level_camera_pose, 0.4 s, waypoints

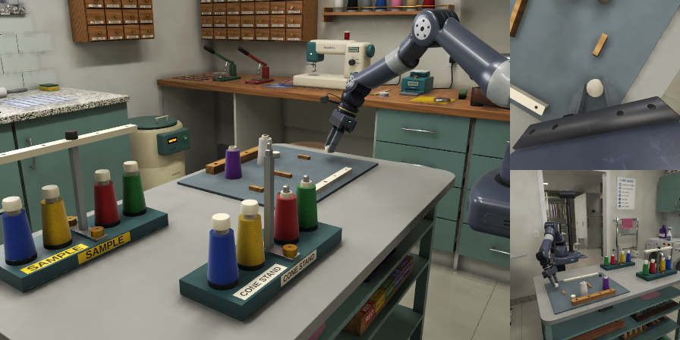R 249 418 1552, -40 92 -5, -14 -1 99, 31. Base. Camera 1274, 0 31 95, 100 1 0
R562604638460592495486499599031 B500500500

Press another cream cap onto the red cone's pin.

R552593603462592487468500595000
